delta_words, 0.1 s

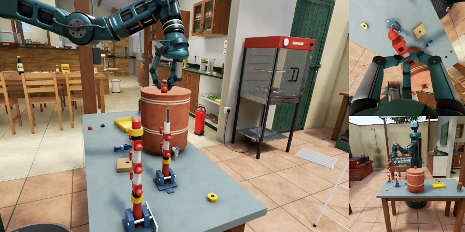R -23 101 643, -16 97 16, -59 -23 77, 11, tips 0 -11 150, 14 8 152, -11 7 150. Base. Camera 456, 1 30 95, 100 -4 0

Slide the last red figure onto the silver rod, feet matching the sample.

R right 0 tipaway 0 close 10t501502499i488490493m507501498 B500500501
